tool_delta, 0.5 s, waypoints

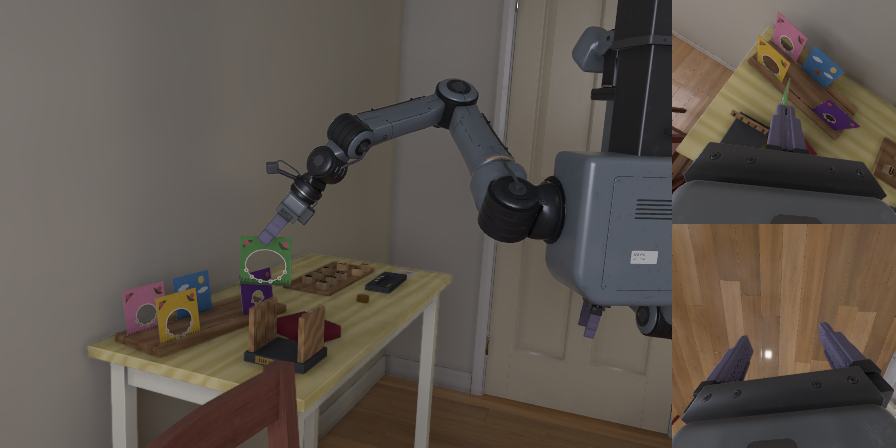R 772 631 1836, -14 99 3, 20 0 98, 94. L -141 296 1378, -61 79 6, 5 -4 100, 1. Base. Camera 1338, 1 19 98, 100 -4 0

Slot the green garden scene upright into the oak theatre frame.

R500500500 L459383474478499535499 B500500500
